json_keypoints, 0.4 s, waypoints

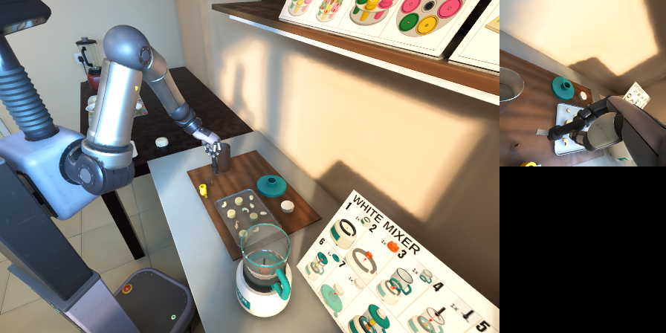R 415 -223 195, 1 0 -100, 25 -97 0, 6, tips 12 28 104, 20 50 106, 5 43 104, -8 35 48. Base. Camera -191 -677 726, 70 35 -62, 44 -90 -1
{"arm": {"points": [414.1, -223.1, 314.8, 412.1, -211.0, 194.8, 418.4, -235.8, 194.9], "thumb": [11.7, 28.1, 104.1], "index": [20.0, 50.1, 105.6], "middle": [4.9, 42.7, 104.3], "ring": [-8.5, 35.1, 47.9]}, "base": [0.0, 0.0, 0.000]}

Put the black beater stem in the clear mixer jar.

{"arm": {"points": [375.6, -305.2, 359.9, 377.0, -294.8, 239.9, 374.9, -314.7, 239.9], "thumb": [13.8, 41.1, 100.1], "index": [17.9, 39.2, 101.7], "middle": [4.9, 40.0, 102.8], "ring": [-8.5, 36.5, 46.6]}, "base": [0.0, 0.0, 0.001]}
